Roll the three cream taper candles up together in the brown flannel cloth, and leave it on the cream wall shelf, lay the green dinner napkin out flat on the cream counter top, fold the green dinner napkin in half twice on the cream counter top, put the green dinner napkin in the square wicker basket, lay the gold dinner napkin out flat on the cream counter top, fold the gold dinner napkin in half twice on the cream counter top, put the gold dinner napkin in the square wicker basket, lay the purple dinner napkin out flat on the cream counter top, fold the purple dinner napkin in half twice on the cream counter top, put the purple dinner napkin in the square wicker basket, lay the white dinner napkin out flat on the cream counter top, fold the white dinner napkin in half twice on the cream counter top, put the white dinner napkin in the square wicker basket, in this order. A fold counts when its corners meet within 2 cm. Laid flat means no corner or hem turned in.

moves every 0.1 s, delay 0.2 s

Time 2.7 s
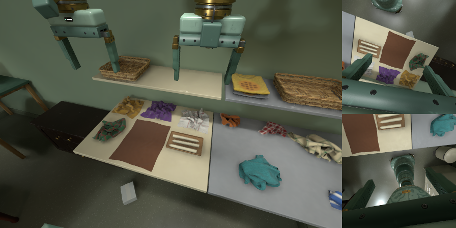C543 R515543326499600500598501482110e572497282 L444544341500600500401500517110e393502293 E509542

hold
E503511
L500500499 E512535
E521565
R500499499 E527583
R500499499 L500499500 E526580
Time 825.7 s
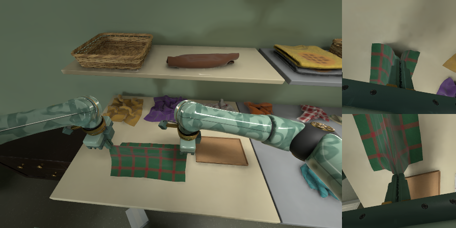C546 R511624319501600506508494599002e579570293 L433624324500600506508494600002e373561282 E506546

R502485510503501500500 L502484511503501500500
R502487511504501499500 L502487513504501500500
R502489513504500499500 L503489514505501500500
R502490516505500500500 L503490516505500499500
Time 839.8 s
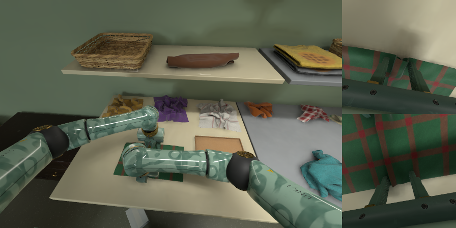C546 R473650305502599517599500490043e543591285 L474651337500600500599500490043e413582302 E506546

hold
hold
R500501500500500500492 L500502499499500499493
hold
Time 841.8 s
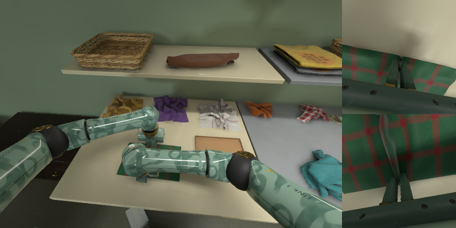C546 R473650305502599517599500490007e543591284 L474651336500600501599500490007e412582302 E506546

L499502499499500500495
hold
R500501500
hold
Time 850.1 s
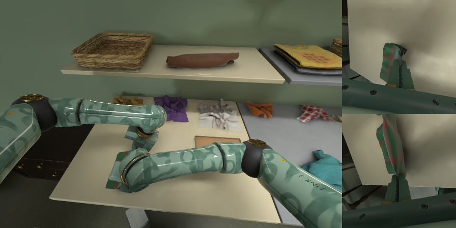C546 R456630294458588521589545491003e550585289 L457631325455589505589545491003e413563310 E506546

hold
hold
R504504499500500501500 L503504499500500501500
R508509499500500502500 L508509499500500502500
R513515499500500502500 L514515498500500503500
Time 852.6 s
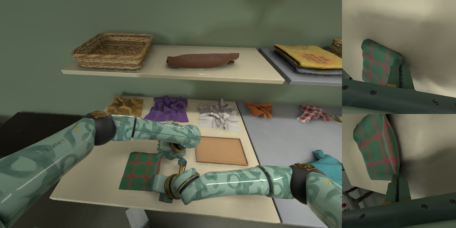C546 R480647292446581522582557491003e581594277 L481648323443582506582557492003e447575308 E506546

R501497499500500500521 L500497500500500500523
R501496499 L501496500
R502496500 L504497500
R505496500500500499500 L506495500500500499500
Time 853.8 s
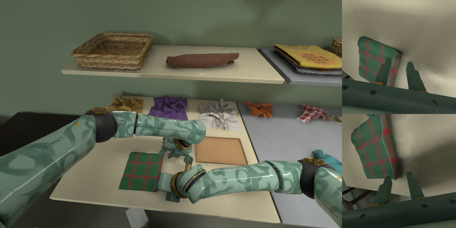C546 R487642291453586522586549491033e584590279 L488643322451587505587549491033e448573309 E506546

R503476507499500488500e482472526 L503476508499500488503
R504477509499500487500 L503477509499500488500
R504481509499499488507 L503481508499500489504e480499501
R503486510501494491500 L501486507501495490500
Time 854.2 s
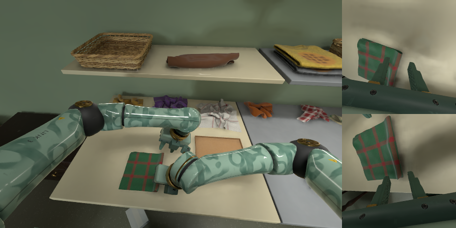C546 R489633294468592521593534490038e579581287 L490634325467594504594534491040e440569311 E506546

R502490510504489494504 L497490506503489492505
R503492510505486495500 L491492506505486494500
R503493510505485496504 L487492507505486494504
R503493511504486496500 L482493507505486493500
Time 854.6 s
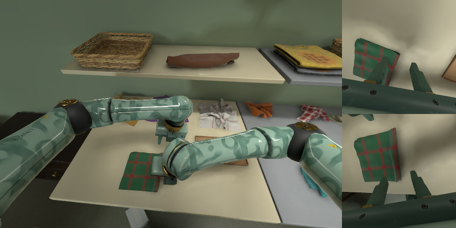C546 R490628298477595521597523502049e574573293 L490628328480598504598520502049e432568311 E506546

R504493512504486496504 L479493507505486493504
R504494512505485496500 L477494508505485493500
R504495512505485496505 L476495508505485494504
R504495512505485496500 L475495507505485494500
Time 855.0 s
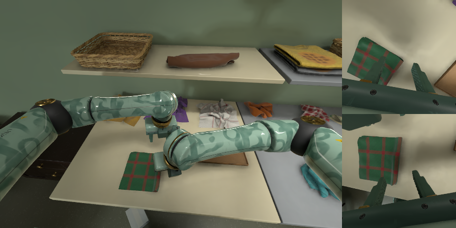C546 R492625303478595522596516525057e575568295 L482625332488599508597509524057e420567310 E506546

R503496511505485496504 L475495506505486493505
R503497511505485496500 L476496506505486493500
R503497510505485496504 L478497506505486493504
R503498510505485497500 L481498504505486493500
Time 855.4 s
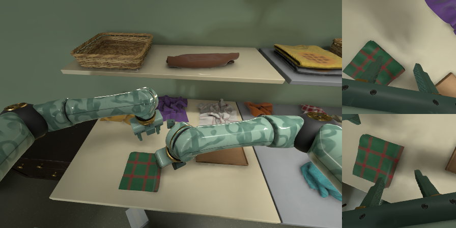C546 R493623309479595524588508547066e576566295 L471623335496599514589497545066e406566306 E506546

R502499510505485496505 L484498503505486494505
R500499510506486496500 L488500502505486494500
R498500510508487496505 L490500501505486494505
R497501510510487496500 L489501499506487494500
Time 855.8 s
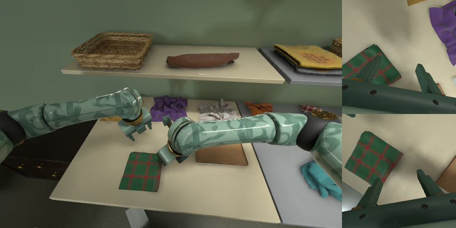C546 R494622313479594526575499566075e577564295 L463623337502598521577485562075e396567301 E506546

R496502511510487496505 L489502497506487494505
R494503511510486495500 L490503495506486494500
R493504511510486495505 L491504495505486494505
R492504511510486496500 L490504494505486494500
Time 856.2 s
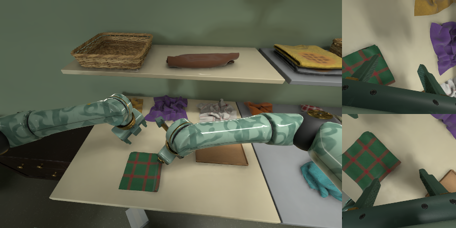C546 R493623318479591535560484578085e576565296 L459623337506595530561472574085e389568296 E506546

R491504510510486496505 L491504493506486494505
R491504510510487495500 L492504493506487494500
R491504509509487496505 L492504493505488494505
R492504509509487496500 L492504494505488495500
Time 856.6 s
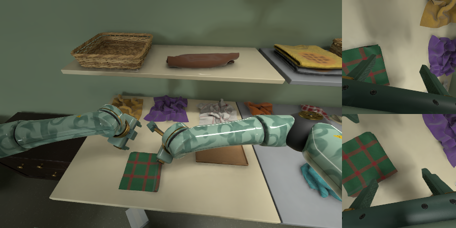C546 R489625323477587543540468586095e573566296 L455625334507591540541461582095e383570290 E506546

R492503507508488496505 L493504494505488495505
R493502506508489497500 L494503494504489495500
R494502505507490497505 L495502495504490496505
R496502503506492498500 L497502497504491496500
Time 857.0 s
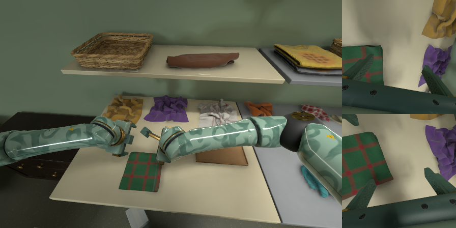C546 R486627327474583549521455587105e570567297 L451627331507588548522452585105e380572285 E506546

R497501503505493498500 L499501498503493497500
R499500501503495499500 L499500499502496498500
hold
hold
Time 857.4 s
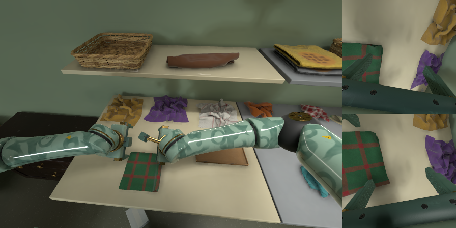C546 R484628329471580553509447585110e570567297 L450628330505585553509447584110e379574282 E506546

hold
B497500500
B487500500
B473500500
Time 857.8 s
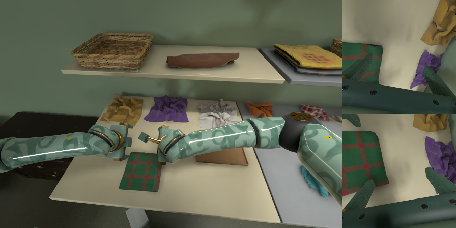C546 R484628328471580553509447584110e570567296 L450628330505585553508447584110e378574282 E506546

B459500500
B449500500
B444500500
B440500499
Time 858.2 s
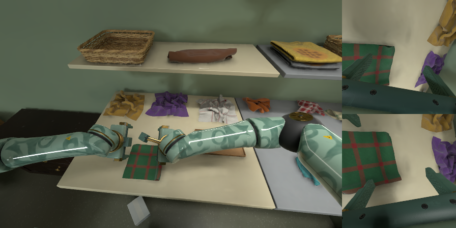C546 R484628328471580553509447585110e570567299 L450628330505585553509447584110e379574284 E506546

B442500499
B446500500
B455500500
B466500500
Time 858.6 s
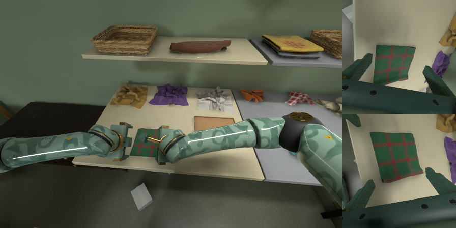C546 R484628329471580553509447584110e570567300 L450628331505584553509446584110e379574285 E506546

B480500500
hold
hold
hold
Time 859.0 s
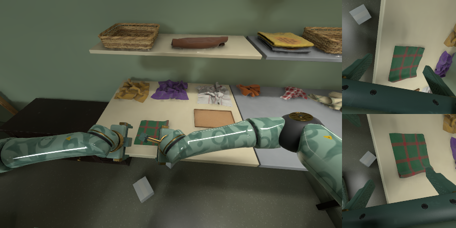C546 R484628329471579553509447584110e570567298 L450628331505584553509446584110e378574283 E506546

hold
hold
hold
hold
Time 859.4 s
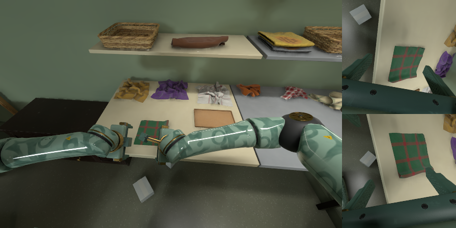C546 R484628329471580553509447584110e570567297 L450628331505585553509447584110e378574282 E506546

R500503501499500500500 L501503500499500500500
R499506501498500500500 L501507500498500500500
R498512503498500500500 L502513502497500500500
R498517505497500500500 L503518503497500500500
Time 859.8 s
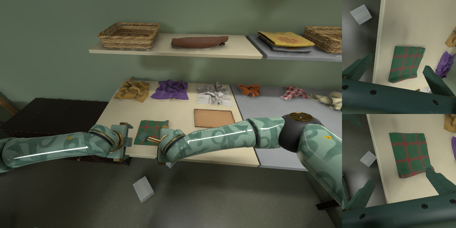C546 R484629329471580552509448585110e570567297 L450629331505585552509447585110e379574282 E506546

R498521506497500500500 L503522504497500501500
R498522506497500501500 L502524504497500501500
R498523507497500501500 L503525504497500500500
R498523507497500500500 L503524505497500500500
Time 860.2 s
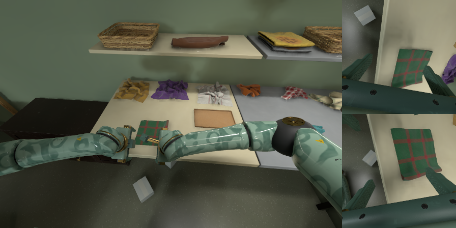C546 R483637331471582549509452587110e568570296 L451637332504587548509452587110e381577283 E506546

R498521506497499500500 L502522504497500500500
R499519504 L501520503498500500500
R500516503499500500500 L501516503499500500500
R500514502 L501513503
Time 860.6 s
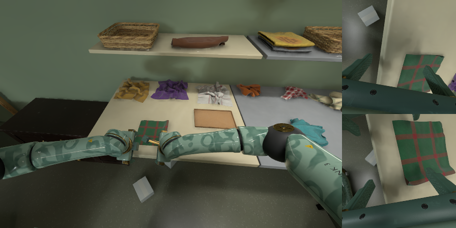C546 R482646334470584545509456589110e565575294 L452648334504590544509456589110e385581284 E506546

R500512502 L501512502
R500510502 L500510501
R500508501 L500508501
R501506500 L500506500
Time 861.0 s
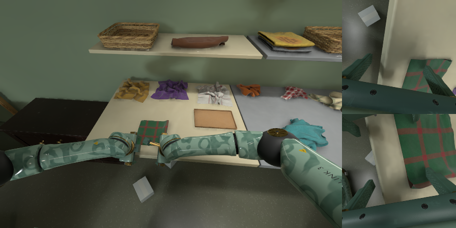C546 R482653335470585544509457590110e563578293 L453654335504590544509456589110e387584284 E506546

R501505500 L500505500
R501503500 L500503500
R500503500
L500502500
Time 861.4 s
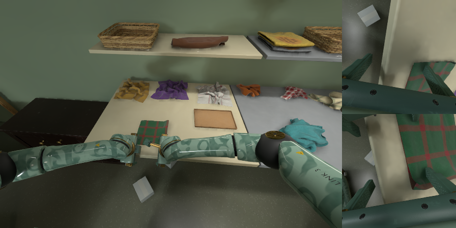C546 R483655336470584545509456589110e562580293 L452656336504590544509456589110e388585284 E506546

hold
hold
hold
R501504499502500500500 L500503499502500500500
R500505498505500500500e500505497 L500504498505500499500
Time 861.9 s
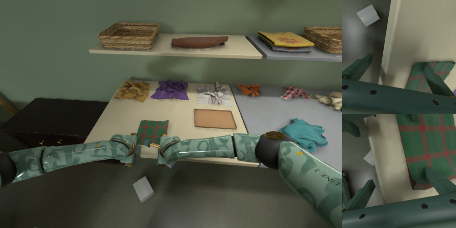C546 R482655336470584545509455589110e562580292 L453656336504589545509455589110e388585284 E506546

R500505496508500499500 L499505496508500499500
R500506495509500499500 L499506495510500499500
R500507494510500500500 L499507494510499499500
R500507494510501500500 L499507494510499499500
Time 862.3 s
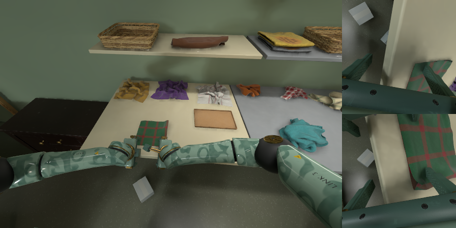C546 R482656335471579554508446584110e562582291 L452658335505584554508446584110e387587281 E506546

R499506493510501499500 L500506493510500499500
R499506493509500499500 L499506492509500499500
R499506493509500500500 L499507492509500499500
R500506493509500500500 L499507493509500499500
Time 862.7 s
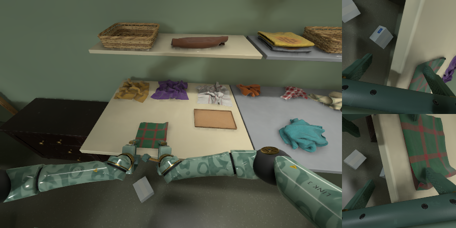C546 R482658333472570566507433574110e562589286 L452660333506574567507433574110e386591276 E506546

R500506493509500499500 L499507492509500499500e501507492
R500505493509500499500 L499506492508500499500
R500505495507501499500e495508493 L499505494507500500500
R500503497505501500500 L499504496505500500500
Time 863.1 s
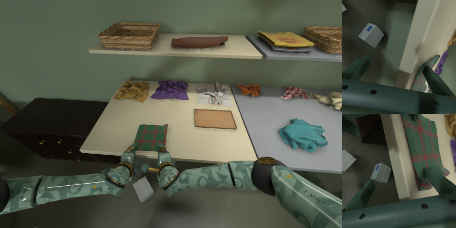C546 R482660331473559576506422563110e561595282 L452661331508563578506422562110e386594271 E506546

R499502498503500500500
R500502498
hold
hold
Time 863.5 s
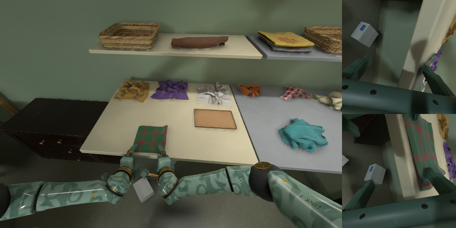C546 R482661330474553580505418556110e559597280 L452661330508557582506418556110e386596269 E506546

hold
R500502498501500500500 L500503498502499499500
R500502497504500500500 L499504496505499499500
R500503494507500500500 L499504493506500500500
R499504492508500500500 L499504492507500500500
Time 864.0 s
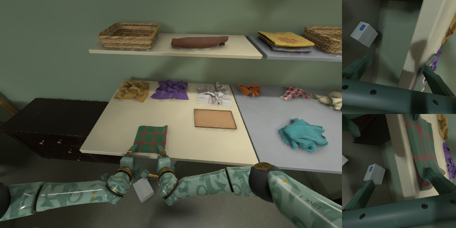C546 R482661330474552581505417555110e559598279 L452662330508555583505417555110e387597268 E506546

R499504492508501499500 L498504492507500499500
R499504492507501499500 L499504492506500499500
R500503493506500500500 L499504492505500499500
R500503493504500500500 L499504492504500499500
